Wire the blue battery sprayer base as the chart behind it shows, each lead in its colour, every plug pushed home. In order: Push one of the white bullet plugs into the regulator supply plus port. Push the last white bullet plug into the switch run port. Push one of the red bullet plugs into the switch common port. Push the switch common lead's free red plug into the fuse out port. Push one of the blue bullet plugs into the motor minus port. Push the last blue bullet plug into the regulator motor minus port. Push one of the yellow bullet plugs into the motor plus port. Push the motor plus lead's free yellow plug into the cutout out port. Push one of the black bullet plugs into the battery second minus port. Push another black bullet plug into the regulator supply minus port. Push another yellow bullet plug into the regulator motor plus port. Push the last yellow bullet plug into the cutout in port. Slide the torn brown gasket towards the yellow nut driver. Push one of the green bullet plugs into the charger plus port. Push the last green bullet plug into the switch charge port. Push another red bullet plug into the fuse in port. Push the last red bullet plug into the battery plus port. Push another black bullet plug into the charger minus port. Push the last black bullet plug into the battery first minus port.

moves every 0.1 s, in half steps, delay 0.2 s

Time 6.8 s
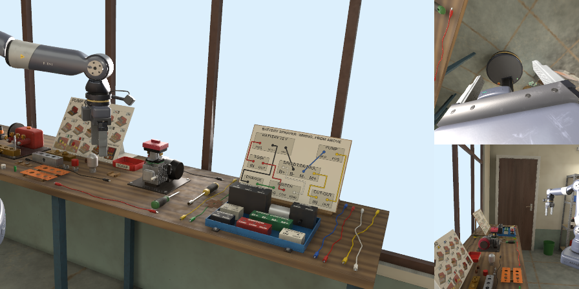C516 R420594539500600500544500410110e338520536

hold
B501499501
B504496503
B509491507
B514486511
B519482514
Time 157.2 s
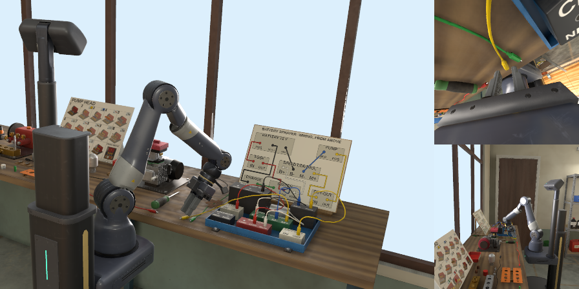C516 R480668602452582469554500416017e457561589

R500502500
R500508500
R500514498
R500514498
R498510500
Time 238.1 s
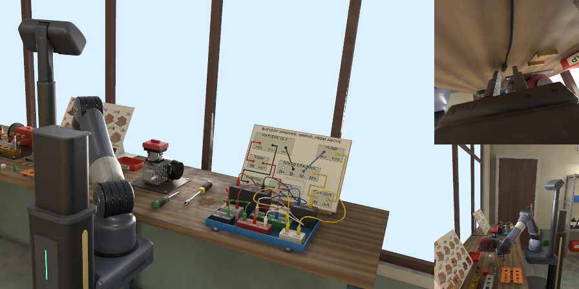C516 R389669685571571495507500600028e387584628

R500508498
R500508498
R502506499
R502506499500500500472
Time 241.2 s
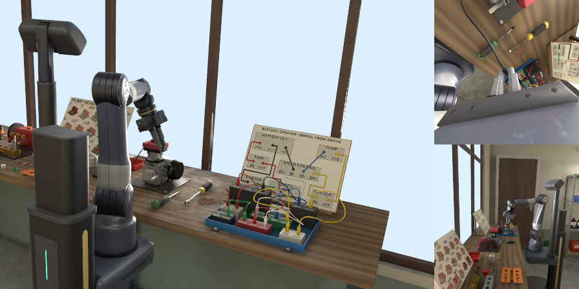C516 R456618639537593497564477573010e424553560

R575502444537534525500
R573506445541534520500
R573510443542538514500
R575514442545540511500
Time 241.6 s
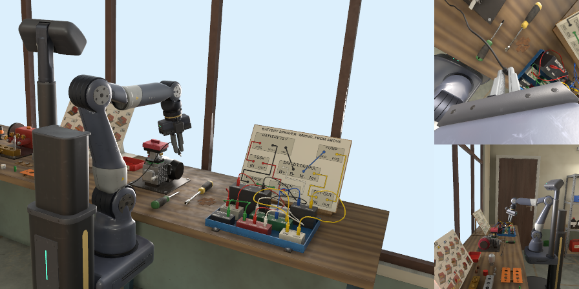C516 R472618626516597516585478547010e412556552

R578522440546542507500
R580532439547544503500
R581544437545546500500
R581558437541548501500
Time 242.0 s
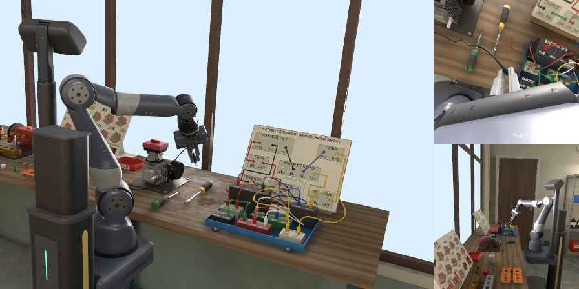C516 R488622613518588544596475511010e400557560

R571572443535544506500
R562590453532538512500
R547594468523530516500
R529592482516520520500
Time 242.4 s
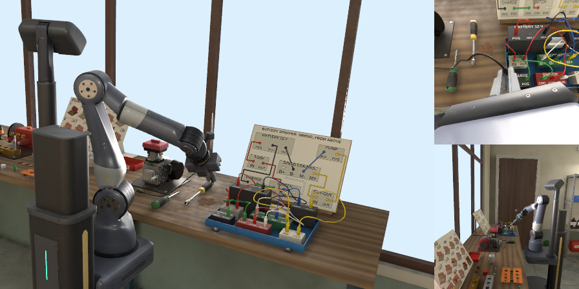C516 R504636600533573560594481471010e408554571

R516574493510510519500
R506552499505504514500
R502528500500502508500
hold
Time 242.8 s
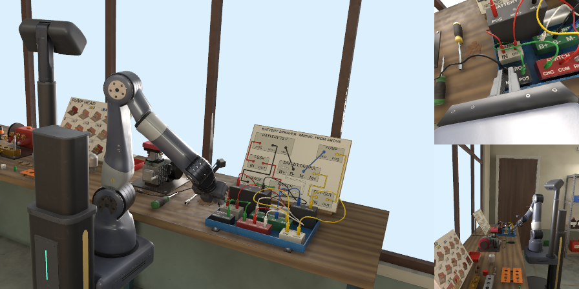C516 R510654597532570564591498458010e431553569

hold
hold
hold
hold
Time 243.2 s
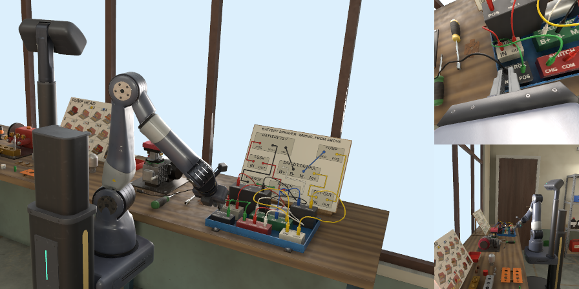C516 R510656597530571563590500457010e435553568

R500502502
hold
R500500502
hold
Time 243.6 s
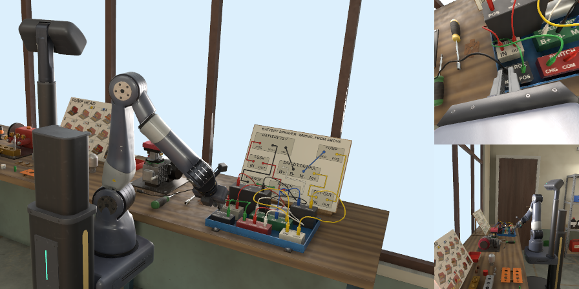C516 R510656597530571563590500457010e435553568

hold
R500506500
R500514502
R500518502
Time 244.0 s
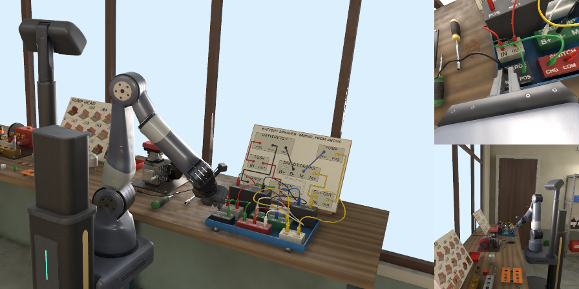C516 R510656597530571563590500457010e435553569

R500516500
R500516500
R500520500
R500524500
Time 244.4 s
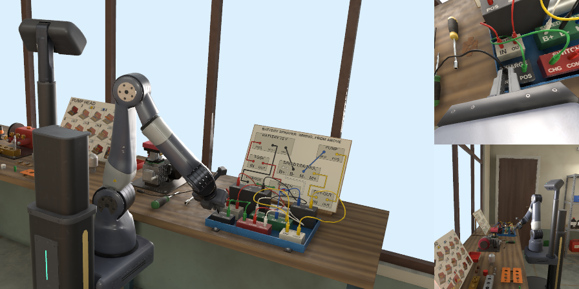C516 R510659598530571564590500457010e438554568

R500524500
R500520500
R500518500
R500512500
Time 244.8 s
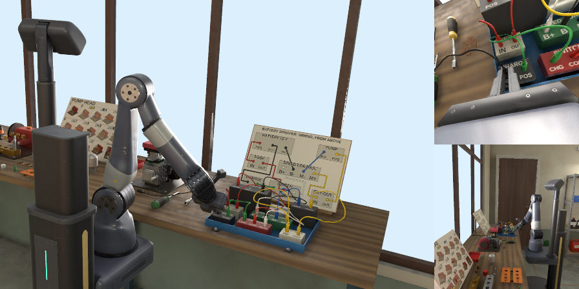C516 R510661598531569565590500457010e441554567

R500506502
hold
hold
R500500500500500500500
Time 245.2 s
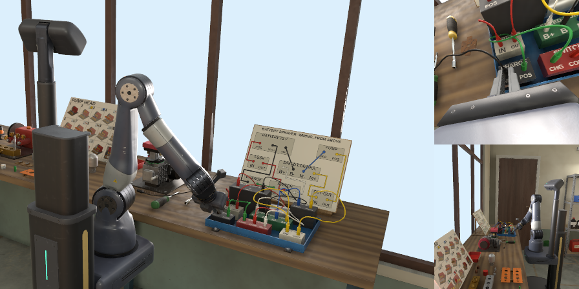C516 R510661598531570564590500457010e441554568

hold
hold
hold
R500500500500500500514
hold
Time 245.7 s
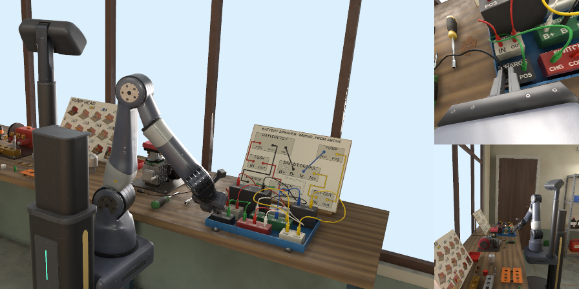C516 R510661598531570564590500457010e440554568

hold
hold
hold
R497492493496500501500
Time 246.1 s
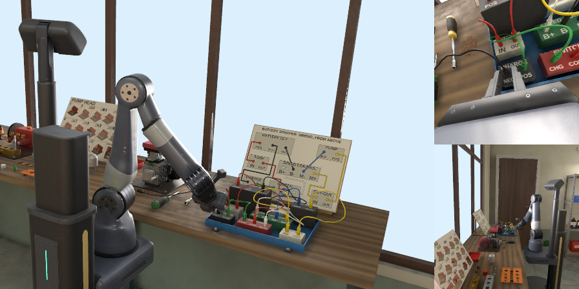C516 R510661598531570564590500457024e440554568

R492478484493500504500
R484458472484500508500
R480442462472498514504
R479424460458498521500
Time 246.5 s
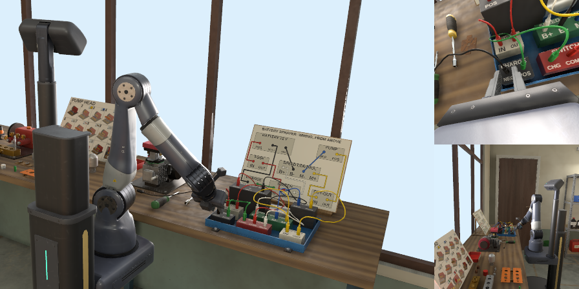C516 R509658595529574561590500457024e432553569

R481410460448500527500
R484398472454506522500
R487390487466510513500
R484414531495524505500
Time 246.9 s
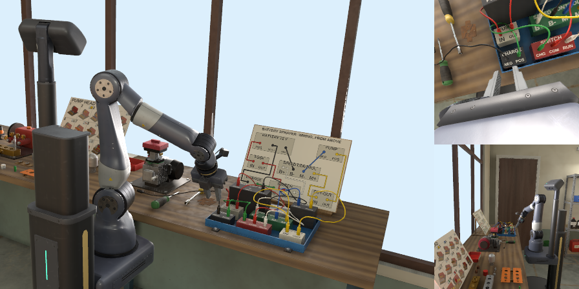C516 R505643587517591538591500458028e419553571

R480454584528540503500
R468482610543544508500
R455496613545542517500
R443506610544540525500
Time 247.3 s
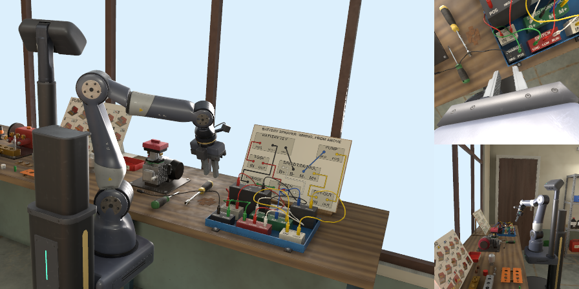C516 R501625594518594530581503441028e409554569

R434512606542536532500
R425516599540534540500
R418518594537532546500
R412522586532530549500
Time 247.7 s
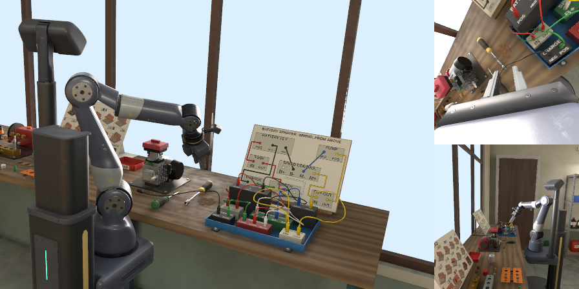C516 R489626617516584553557536426028e402556564

R408526577526530553500
R403530570521530560500
R403532563515528565500
R403538555509526568500
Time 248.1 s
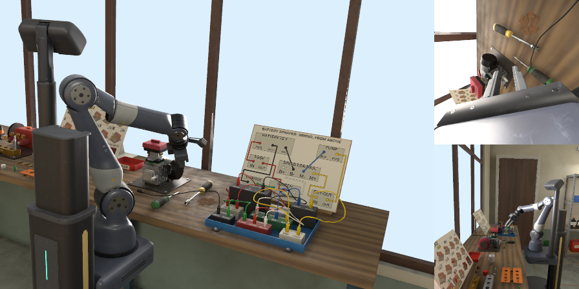C516 R470631635502573568519567428028e401557557

R402544549500528570500
R406552542491530572500
R409560536483532574500
R423568531475532570500
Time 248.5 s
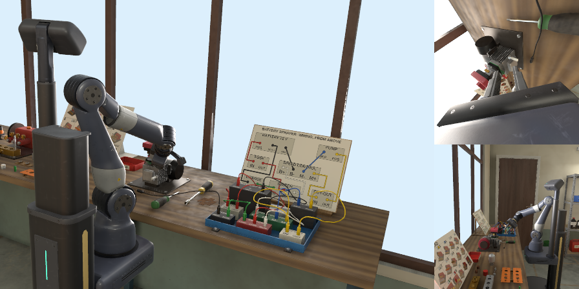C516 R449639648484566574469568433028e408556554

R434580528468534566500
R457584525465532553500
R482580523468524540500
R500558518478514524500
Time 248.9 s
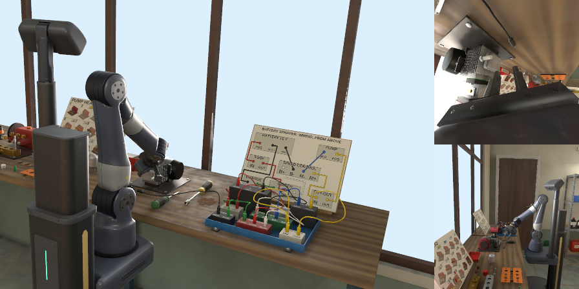C516 R431653655467565568427527438028e422553566

R505536514488506509500
R505518505495502503500
hold
hold
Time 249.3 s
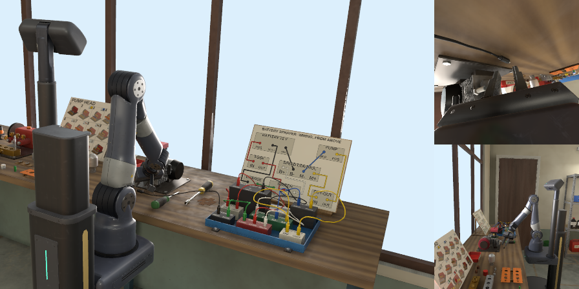C516 R430667659462570560416501445028e432554584

hold
R499510498498492500500
R499520496498484501500
R501518496
R500512498500496500500
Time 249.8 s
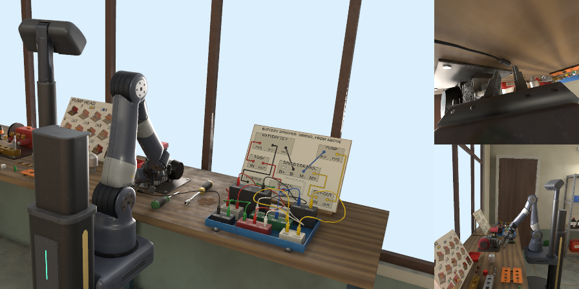C516 R430668659460571559418501443028e433554586

R499510498
R500508500
R500506498
R500506498
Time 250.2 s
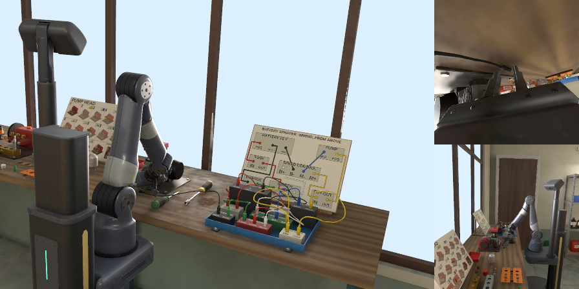C516 R430671659457571556421500439028e436556590

hold
R500502500500500500472
hold
hold
